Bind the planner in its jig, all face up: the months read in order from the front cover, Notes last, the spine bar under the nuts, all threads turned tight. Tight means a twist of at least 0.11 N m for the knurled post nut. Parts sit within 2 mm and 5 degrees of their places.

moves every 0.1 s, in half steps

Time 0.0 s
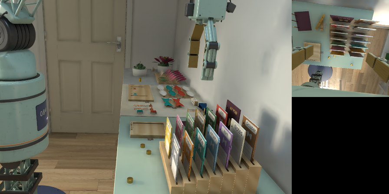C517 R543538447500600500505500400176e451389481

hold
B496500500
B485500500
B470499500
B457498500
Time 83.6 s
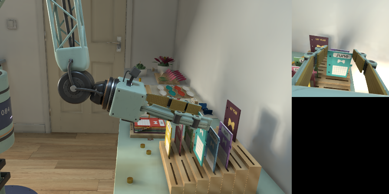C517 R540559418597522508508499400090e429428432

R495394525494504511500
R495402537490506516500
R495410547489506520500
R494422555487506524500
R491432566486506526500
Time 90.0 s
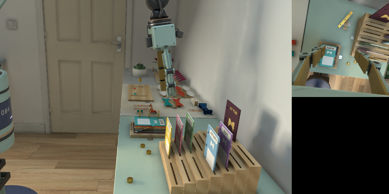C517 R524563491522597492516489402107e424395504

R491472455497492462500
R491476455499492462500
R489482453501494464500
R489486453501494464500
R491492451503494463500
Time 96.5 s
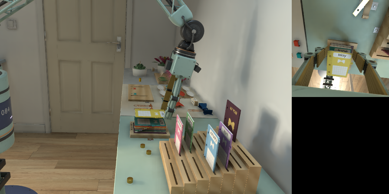C517 R526592505479598498508500400090e456430508

R500540500
R500532500
R500516500
R500506500
hold
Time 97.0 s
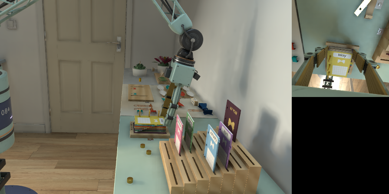C517 R526599505479598498508500400090e459434508

hold
R500500500500500500513
hold
hold
hold
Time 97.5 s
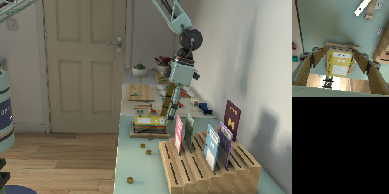C517 R526599505480598498508500400104e459434508

hold
hold
R500466498
R501430494499500496500
R504402485499500490503
R508400475496500484500
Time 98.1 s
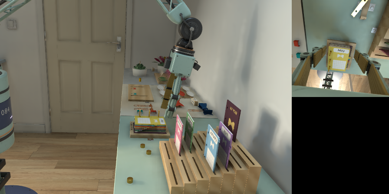C517 R527587503483599498508499400104e453425507

R513402462494498475500
R513406452493498469500
R514414445493498465500
R518418445491498465500
R518422443493498463500
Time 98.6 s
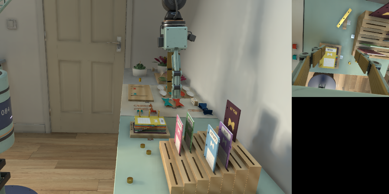C517 R530563491511599492508491401107e432402504

R520426441493498463500
R517432437493498463500
R519438439495498462500
R521446432495498462500
R520452430497496462500
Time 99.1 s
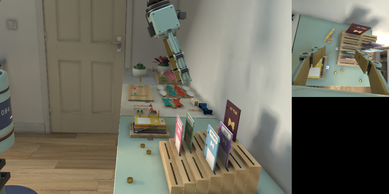C517 R535546474543589488506484402107e414389497

R519462437497496464500
R519470437497498468500
R519480437500498470500
R523486424503496467500
R522494414505496463500
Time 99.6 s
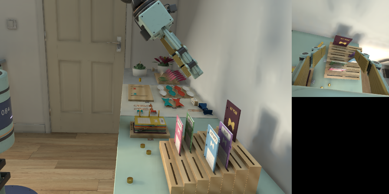C517 R540539457568573489504482402107e410387487

R524508416506496461500
R526522411508496460500
R525538409511494462500
R524550414513494464500
R523558420513494466500
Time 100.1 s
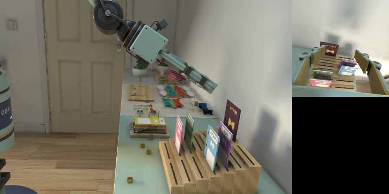C517 R546545436588548498504489401107e420401463

R522564426513494466500
R519568433512496468500
R519570437512496470500
R523570452511496476500
R532568467508498483500
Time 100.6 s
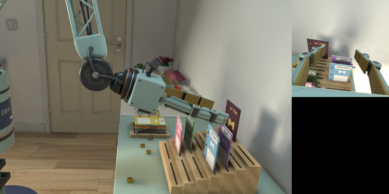C517 R551559421596527507507498400107e434430437

R532552485503500490500
R527540494
R518522499
hold
R502504498
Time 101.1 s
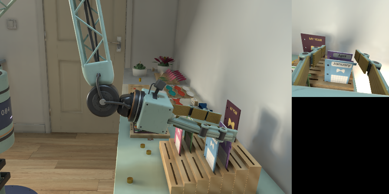C517 R558569418598520508508500400107e441441434

hold
hold
hold
R500500500500500500473
hold
hold
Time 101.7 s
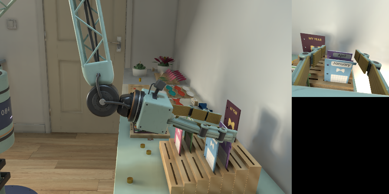C517 R557570418598521508508500400102e441441434

hold
hold
hold
R500490500
R500458500
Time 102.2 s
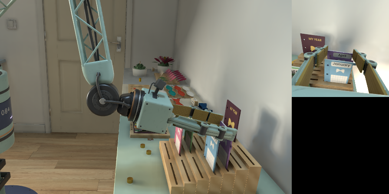C517 R557568418598521508508500400090e440441434

R500422500
R500396502
R499392506499500504500
R496390513497502507500
R491394523494504511500
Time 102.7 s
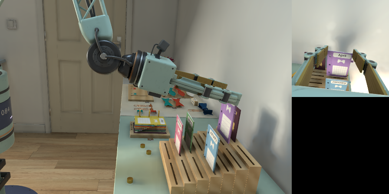C517 R557542420597524507507499400090e429420443

R487406538492506515500
R483420551491508522500
R479438564488510528500
R474456574485512535500
R470476583485512538500
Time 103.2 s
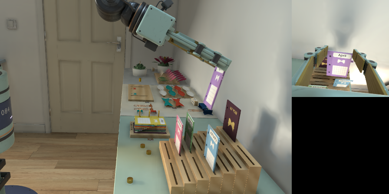C517 R551525436589544496500490401090e413395466

R468490587488510540500
R468506587492508542500
R470518585494506541500
R475524576495504537500
R479528568497502533500
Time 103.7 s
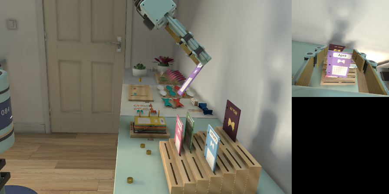C517 R544527457570571487499482402090e405384488

R482530557498502529500
R483532549499502524500
R482534545501500522500
R488528540501500520500
R486532544501500522500
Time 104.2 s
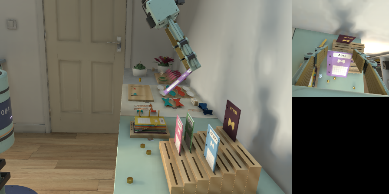C517 R539535468553583486501482402090e408384495

R483542553502502528500
R479556562503502536500
R477568568504502540500
R477572566506500540500
R477576564508500539500
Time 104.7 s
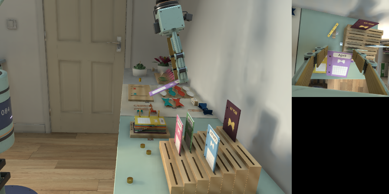C517 R533550485524596487505486401090e420392502

R479580562508500539500
R478584560510500539500
R478588558510500539500
R480590555511500537500
R481590553511500535500
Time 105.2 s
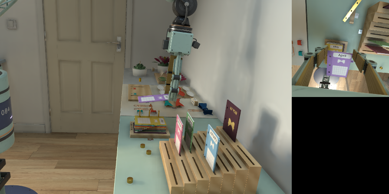C517 R528572500490599495508495400090e442412507

R487586536508500525500
R493580521506500515500
R495560509
R498540502502502500500
R500518500
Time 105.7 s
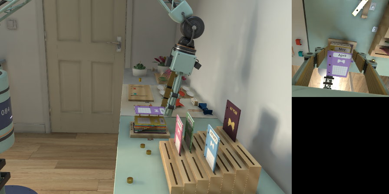C517 R526588505479598498508500400090e455428508

R500506500
R500500500
hold
R500502500
R500508500
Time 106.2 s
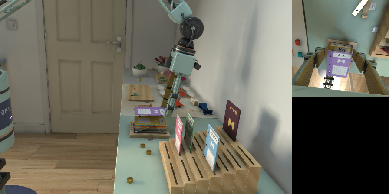C517 R526589505480598498508500400090e455428508

R500516500
R500528500
R500538500
R500538500
R500530500
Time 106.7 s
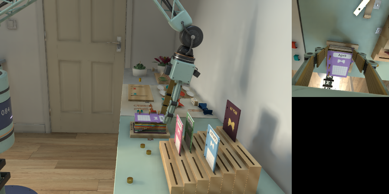C517 R526597505479598498508500400090e458432508

R500516500
hold
hold
R500500500500500500513
hold
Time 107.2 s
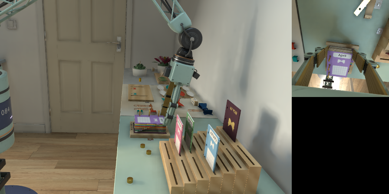C517 R526598505480598498508500400093e458433508

hold
hold
hold
hold
R500466498
R501430494499498496500
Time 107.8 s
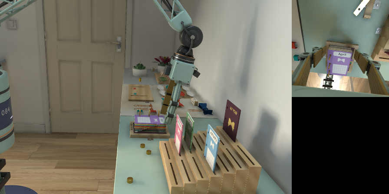C517 R526594504480598498508500400104e458432508

R502406484498496484503
R502412473496496474500
R503428465495496468500
R504448459495494464500
R506462457495494462500
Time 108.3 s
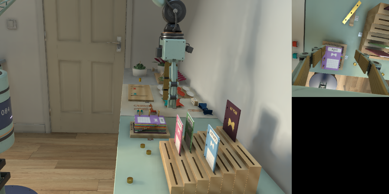C517 R527576496506600494511494401107e440410506

R506464457495494462500
R504464457495494462500
R504468455497494462500
R504472455499494462500
R506474455501496462500
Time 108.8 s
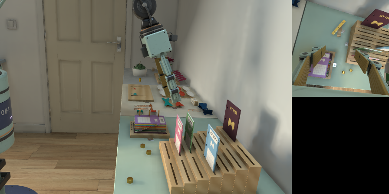C517 R528567485540591493513487402107e425396500

R506478455501496465500
R504482457501496467500
R506488457503496467500
R505488453505496465500
R505492451507496463500
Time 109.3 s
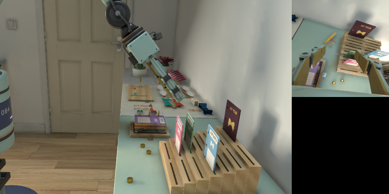C517 R529563473566575497512485402107e421394489

R505496449509498462500
R505502449511498462500
R507506449511498462500
R507512449513500462500
R505514449515500462500
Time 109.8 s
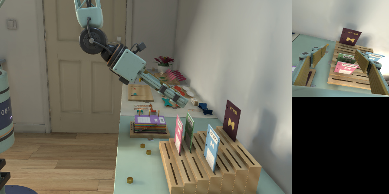C517 R530564460587550504509491401107e428405470

R505518451514500460500
R505522451514500460500
R512532460513500466500
R524544468510500472500
R532546483505500481500
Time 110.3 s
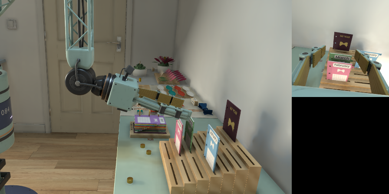C517 R534571450597524508508500400107e442430449

R531542491503500490500
R520524499
hold
hold
hold
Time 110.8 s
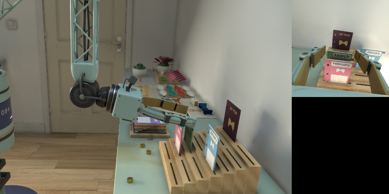C517 R537575450598521508508500400107e447440447

R502502500
hold
R500502500500500500473
R500500500
hold
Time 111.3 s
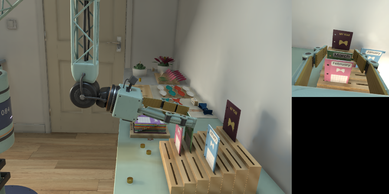C517 R537575450598521508508500400091e447440447

hold
hold
hold
R500494500
R500466500
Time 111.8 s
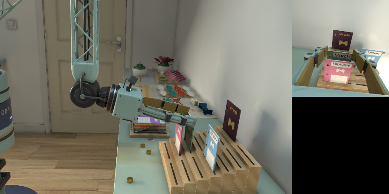C517 R537574450598521508508500400090e447440447

R500432500
R499404504499500504500
R499396508497500507500
R498396514493502509500
R496402517492502511500
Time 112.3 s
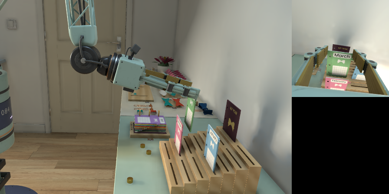C517 R537550452597525507508497400090e433416456

R495408525490502514500
R494416529488504518500
R495422537487504522500
R492430546486504528500
R491440550486506532500
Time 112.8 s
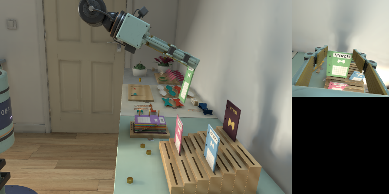C517 R536529461590543501507488401090e411390476

R488454554487506536500
R488466556487506536500
R488484556491506538500
R490498556494506539500
R491514550496504539500
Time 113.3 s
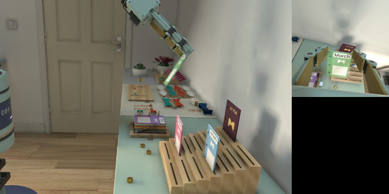C517 R533524476571570492507482402090e395377496

R490524546497504539500
R490536544501504538500
R489546548502504540500
R491554548502504540500
R492556542501504538500
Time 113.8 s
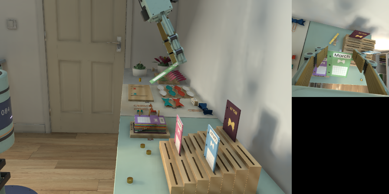C517 R530534488542590490508485402090e403381503

R493562537503504538500
R491568536505504538500
R493574535505504538500
R493576533505502538500
R493580533505502538500
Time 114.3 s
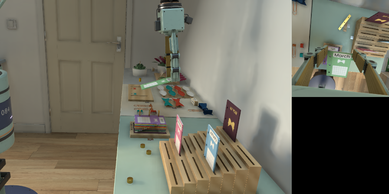C517 R528552497509599493509492401090e424395507

R492584531507504535500
R492588529507504533500
R494590525506502529500
R497588521505502521500
R498582512504502514500
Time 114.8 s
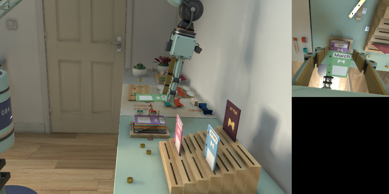C517 R527575504482598497508499400090e447418508

R497572507503500508500
R499564504
R500550502
R498536500
R500516500
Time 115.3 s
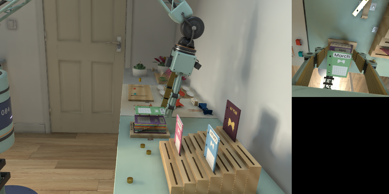C517 R526588505479598498508500400090e455428508

R500504500
hold
hold
R500508500
R500516500
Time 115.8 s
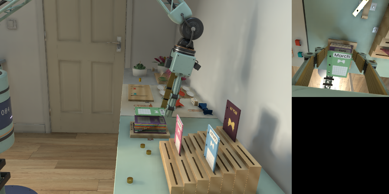C517 R526590505480598498508500400090e455428508

R500526500
R500532500
R500534500
R500528500
R500514500
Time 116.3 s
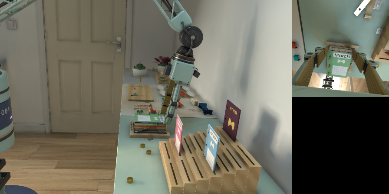C517 R526597505480598498508500400090e458433508

hold
hold
R500500500500500500513
hold
hold
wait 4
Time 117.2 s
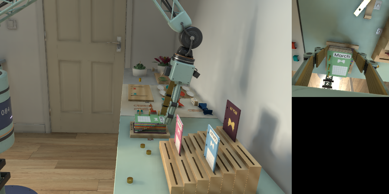C517 R526597505480598498508500400098e458433508

hold
hold
hold
R499466496499500496512
R498434488499498490500
R497420476497496478500
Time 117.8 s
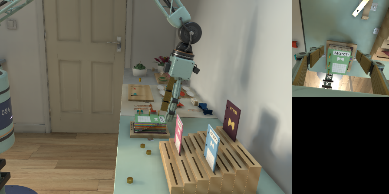C517 R526591504483599498509499400116e454427508

R499436466496494470500
R498444460493494465500
R500444460495494462500
R498448460495492462500
R498452456495492464500
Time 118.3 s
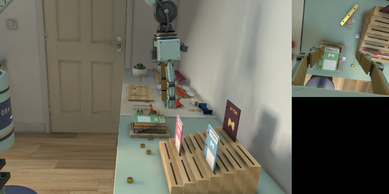C517 R526576494515599493513491401116e435405504

R498456456497494464500
R500458456499494464500
R499464454499494464500
R499468452499494464500
R497474452501496464500
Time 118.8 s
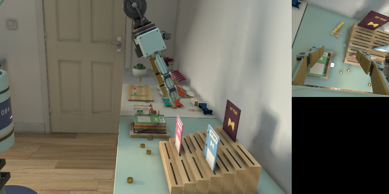C517 R525566482546588493515485402116e421393497

R497476452504496461500
R499482448505496463500
R499490448507496463500
R499496448509496462500
R498502446509498462500
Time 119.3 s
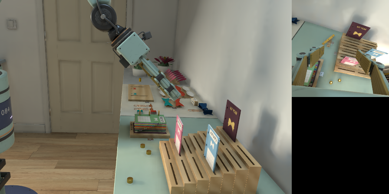C517 R524561469573568499513485402116e419394482

R499510448511498462500
R499516448513500464500
R498524446515500464500
R499528450515500464500
R501534449515500464500
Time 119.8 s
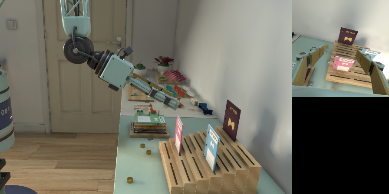C517 R523565456590542506510492401116e431412459

R501538453515502464500
R511546464514502470500
R527554476509500478500
R531548488504500487500
R525536494
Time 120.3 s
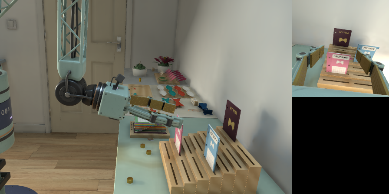C517 R527576448597522509509500400116e444439442

R514518500
R506508501
hold
hold
R500502500500500500474
